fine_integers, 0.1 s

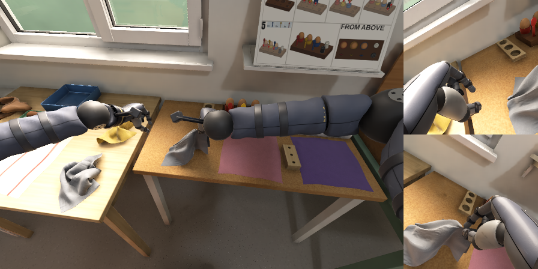R 582 56 170, 21 21 -96, 98 0 21, 0, tips 18 43 123, 21 57 126, 6 43 74, -10 40 66, -21 39 60. L 590 259 165, 20 -23 -95, -98 -1 -20, 10, tips 16 -28 125, 18 -64 125, 6 -44 74, -10 -40 66, -22 -39 60. Base. Head 6 46. Camera 130 8 618, 69 7 -72, 10 -99 0
58220,5567,17030,21735,22184,4629,0,1796,4256,12331,2091,5733,12554,634,4349,7440,-990,3996,6638,-2135,3924,5953,58989,25929,16537,21602,-21997,4780,1013,1555,-2840,12468,1758,-6351,12535,623,-4355,7413,-989,-3995,6626,-2160,-3914,5997,0,0,0,1032,8023

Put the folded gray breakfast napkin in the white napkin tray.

58226,5568,17024,21737,22185,4628,0,1911,4721,12154,2036,4963,12269,631,4349,7380,-996,4000,6559,-2089,3949,5892,59418,25271,15440,21071,-21415,5165,2097,1524,-2172,12467,1458,-7151,12535,542,-4364,7444,-990,-3995,6632,-2134,-3874,5983,-2,0,0,1028,8023
